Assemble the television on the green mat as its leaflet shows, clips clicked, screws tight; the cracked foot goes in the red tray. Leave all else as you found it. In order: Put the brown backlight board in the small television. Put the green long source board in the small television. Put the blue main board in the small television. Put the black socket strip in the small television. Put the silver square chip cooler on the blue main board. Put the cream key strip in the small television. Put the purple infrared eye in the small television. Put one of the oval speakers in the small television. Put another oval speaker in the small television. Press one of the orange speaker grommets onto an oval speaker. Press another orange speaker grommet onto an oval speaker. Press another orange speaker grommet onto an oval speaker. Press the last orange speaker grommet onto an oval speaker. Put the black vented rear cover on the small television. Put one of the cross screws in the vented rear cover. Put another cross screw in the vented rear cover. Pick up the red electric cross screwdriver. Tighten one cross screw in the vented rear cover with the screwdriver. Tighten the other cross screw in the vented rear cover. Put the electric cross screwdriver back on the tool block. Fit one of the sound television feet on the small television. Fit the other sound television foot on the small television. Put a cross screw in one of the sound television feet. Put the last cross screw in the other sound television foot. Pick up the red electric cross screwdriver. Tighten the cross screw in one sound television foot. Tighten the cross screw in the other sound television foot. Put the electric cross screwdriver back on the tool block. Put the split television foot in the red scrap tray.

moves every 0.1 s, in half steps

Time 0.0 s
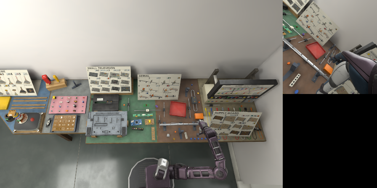C564 R625867347500600500495500600081t513490603i518589604m503590605r489590602l476588586e642840261

R497500501
R497496501
R498488499e500490500
R498476499e501478498
R498464499e503466499
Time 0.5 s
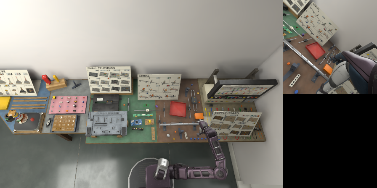C564 R625865347500600500495500600081t513490603i518589604m503590605r489590602l476588586e642838261

R497454501e502458501
R497444501e499452502
R497442501e497450501
R497446501e500452500
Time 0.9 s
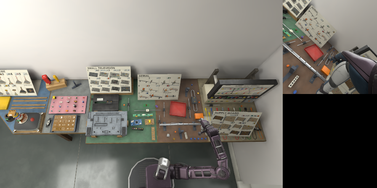C564 R625855347500600500495500600081t513490603i518589604m503590605r489590602l476588586e641829261

R498452499e502454501
R498454499e503454499
R498450499e500452500
R497452501e500454500
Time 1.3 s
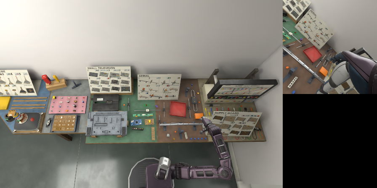C564 R625846347500600500495500600081t513490603i518589604m503590605r489590602l476588586e642819261

R497452501e500456500
R497456501e502458501
R497454501e502458501
R497456501e502458501
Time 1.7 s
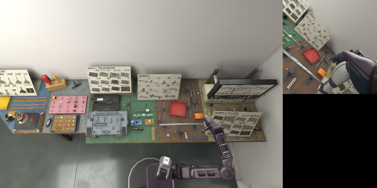C564 R625837347500600500495500600081t513490603i518589604m503590605r489590602l476588586e641810261

R497456501e503458499
R498454499e503456499
R498452499e503454499
R498448499e500452500
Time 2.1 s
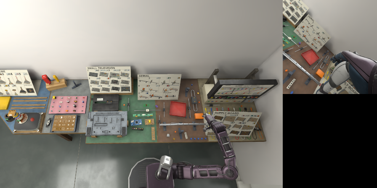C564 R625828347500600500495500600081t513490603i518589604m503590605r489590602l476588586e642801261

R497452501e500454500
R497456501e500456500
R497462501e503460499
R497472501e505468498
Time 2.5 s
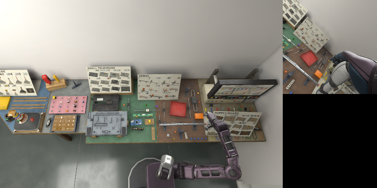C564 R625819347500600500495500600081t513490603i518589604m503590605r489590602l476588586e642792261

R497484501
hold
hold
hold
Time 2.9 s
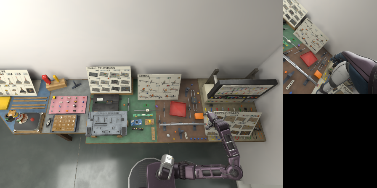C564 R625818347500600500495500600081t513490603i518589604m503590605r489590602l476588586e642790261

R503502499500502500500
R516512504502506505500
R532526508502512510500
R549544514503516515500
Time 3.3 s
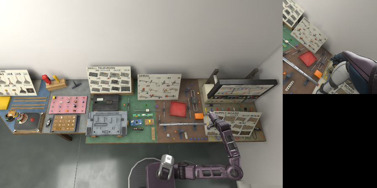C564 R629821348495600501500499600081t513490603i518589604m503590605r489590602l476588586e643793260

R558566519502520517500e532570503
R560588524501522519500e535588511
R552612534498522521500e533600524
R535630545497520523500e525606538
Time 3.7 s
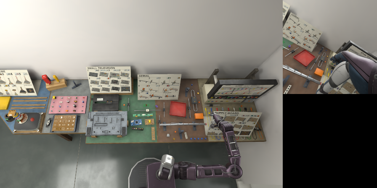C564 R640839353482598503515499599081t513490603i518589604m503590605r489590602l476588586e650808262

R510646559494516520500e519614555
R481654571492510516500
R447654581492504511500
R418648588493498505500e480592595
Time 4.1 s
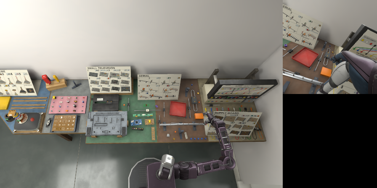C564 R636868367471596500520506598081t513490603i518589604m503590605r489590602l476588586e651830275

R392632590494490499500e465572610
R376604591497484489500e454550614
R368584585499480484500e446534612
R370562577502478479500e440518606
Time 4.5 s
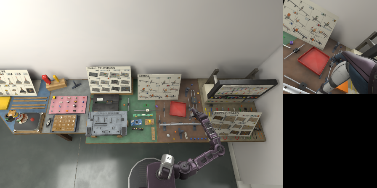C564 R613888384477597494510508599081t513490603i518589604m503590605r489590602l476588586e643842297

R381542569506476476500e438504596
R394526557508478475500e441492582
R410514548512480477500e446490569
R429504537511484479500e454488553
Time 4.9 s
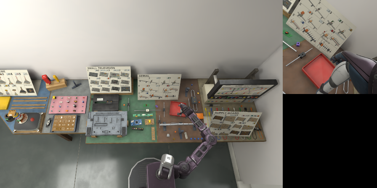C564 R594894396493600497496503600081t513490603i518589604m503590605r489590602l476588586e632841314

R450500526508488484500e469486533
R469496516506492489500
R486496506
hold
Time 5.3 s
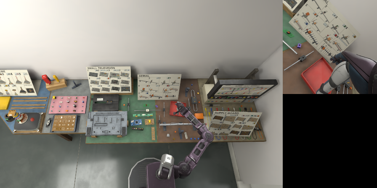C564 R589893399500600499492501600081t513490603i518589604m503590605r489590602l476588586e627839319

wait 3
R497498496
R496496495
hold
hold
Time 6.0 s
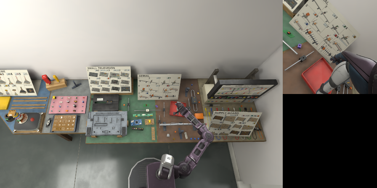C564 R589893398500600500492500600081t513490603i518589604m503590605r489590602l476588586e627839319

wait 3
Ri501500500r500487501l500496502
Ri502500500m501500500r500463494l502476506
Rm502500500r502447471l505451493
Rr502459456l506450469
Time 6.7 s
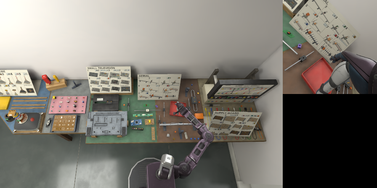C564 R589893398500600500492500600081t513490603i519589604m504590605r489552595l478561591e627839319

Rr502483463l504472462
Rr501497483l501494471
Rl500501489
Rr500499496l500500496
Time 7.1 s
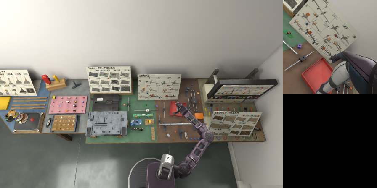C564 R589893398500600500492500600081t513489603i520589604m505590605r492534559l482533552e627839319

B499505500
Rl500500499 B496514499
B493527499
B490538498
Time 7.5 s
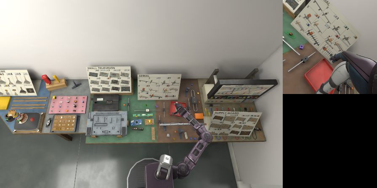C564 R584894397499600499492501600081t513489603i520589604m505590605r492533555l482533550e622839317

B488548498
B486555497
B485561497
B484563497
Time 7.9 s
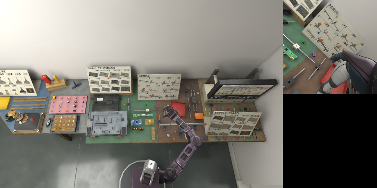C564 R562893390500600500493500600081t513489603i520589604m505590605r492533555l482533550e600839310

B484564497
B484561497
B486557497
B488549498
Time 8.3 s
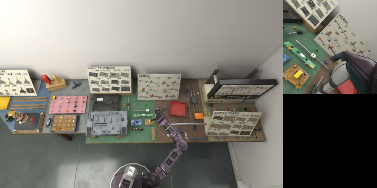C564 R540893382500600500493500600081t513489603i520589604m505590605r492533555l482533550e575839301

B490540498
B492529498
B496516499
hold
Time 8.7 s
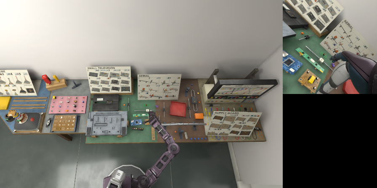C564 R525893377500600500494500600081t513489603i520589604m505590605r492533555l482533550e562839297

hold
hold
hold
hold
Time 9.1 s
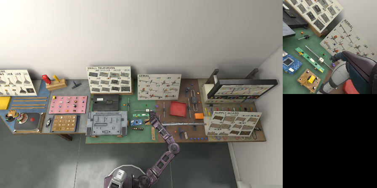C564 R526893378500600499494501600081t513489603i520589604m505590605r492533555l482533550e562839297

hold
hold
hold
R499506497t500509501i500488501m500491500
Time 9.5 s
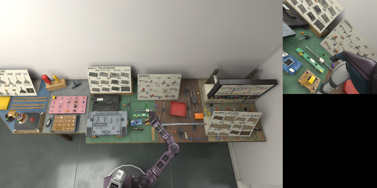C564 R526893378500600500494500600081t513489603i520589604m505590605r492533555l482533550e562839297

R497516496t500512501i500485501m500488500
R497534496t500513501i500487500m500488500
R499550497t500512500i500490500m500488500
R501560498t500506500i500495500m500490500
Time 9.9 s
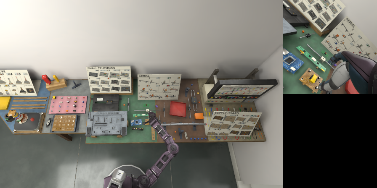C564 R525898377500600499494501600061t513502605i520574605m505577605r492533555l482533550e561842297

R499558497t500505500i500495500m500495500
R499546497503500499500t500502500i500499500m500499500
R497530496t500511499i500495499m500496499r500501499l500500499
R499514497t500503500i500499500m500498500r500501500
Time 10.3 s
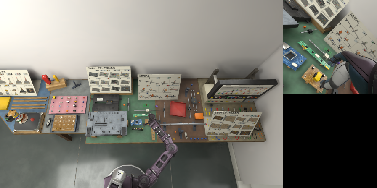C564 R526909377500600500494500600046t513510604i520568605m505570605r492533555l482533550e560847297

Rt500509499i500495500m500494499r500500499
Rt500497500i500502500m500500501r500500501
Ri500502500m500501500l500500501
hold
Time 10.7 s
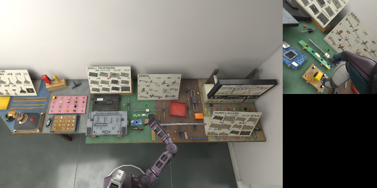C564 R526909377500600500494500600042t513513604i520567605m505567605r492534555l482533550e560847297

hold
hold
hold
R498506499
R498516499
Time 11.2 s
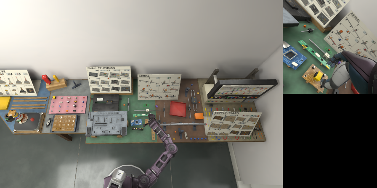C564 R526910377500600500494500600045t513511604i520568605m505568605r492534556l482533550e560847297

R499534497
R501548498
R501556498
R499552497
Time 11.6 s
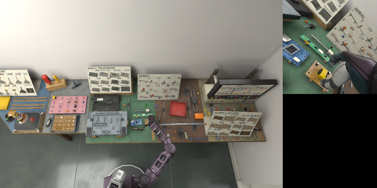C564 R526919377500600500494500600045t513511604i520568605m505568605r492534556l482533550e558852298

R499538497e488514505
R496524498500500500500
R498512499
hold
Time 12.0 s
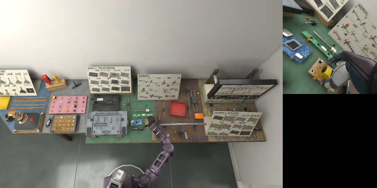C564 R526924377500600500494500600045t513511604i520568605m505568605r492534556l482533550e556854299

hold
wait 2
Rt500512500i500488500m500488500
hold
Rt500508500i500492500m500492500
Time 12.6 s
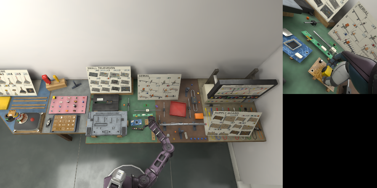C564 R526924377500600500494500600025t513520604i520558605m505558605r492534556l482533550e556854299

Rt501509498i500497499m500497499r500500499l501500499
Rt502520494i499492498m500492497r500500497l501500498
Rt503530487i498485495m499486494
R498490499t503530487i498483495m499484493l501500498
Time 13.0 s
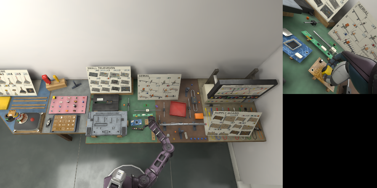C564 R526924377500600500494500600021t513524603i519558605m505557605r492534554l482533549e556854299

R496480498t503530487i498482494m499483493r500500498l500500498
R496456498t503529487r500500498
R496430498t502527489i499484495m500486494r500500498l500500498
R490412497t502524490i499487496m500488495r500500498
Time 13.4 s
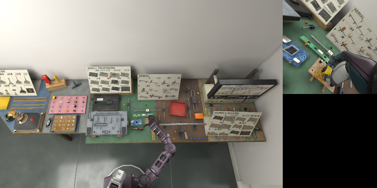C564 R526917377500600500494500600020t513524604i519557605m504556605r492534551l482533547e558850298

R480408499t501521492i499489497m500490496r500500498l501501498
R461422498t501518494i499491498m500492497r500500498
R445444498498502499500t501516495i499492498r500500498l500500498
R432466496t501514496m500493498r500501498l500500498e476486524
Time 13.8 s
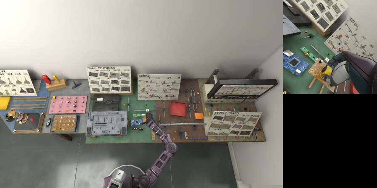C564 R518902377500600500495500600021t513523604i519557605m505557605r492534549l482534544e559845299

R425480497t500513496i499492498e471490525
R419488496l500501499
R412492495t500514496r500501499
R401492496500502500500t501515496m500492497
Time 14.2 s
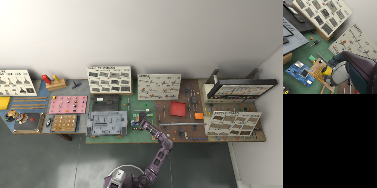C564 R503899377500600499495501600021t512523604i519557605m505557605r492535547l482534543e552844305

R383492495t501517495i500491498l500501500
R372492494t502519494i499490497m500490496r499501499e417504542
R366492493502502501500i499490497e406504541
R366492493t502518495m500491497e400502536
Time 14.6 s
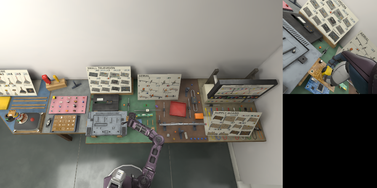C564 R478898377500600500497500600021t512523604i520556605m505556605r491536547l482535543e537845313

R365490495e391502531
R369490495501502498500
R378492495t502517495i499492498
R395494495t502516495m499492497
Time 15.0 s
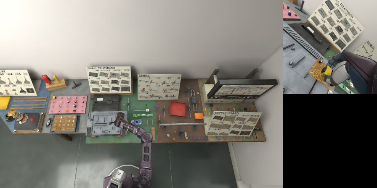C564 R457897376501600500498500600021t512523604i520556605m506556605r491536547l482535543e515846318

R415498494i499493498
R437510495t501515496m499493498
R457528496t501514496
R474540498
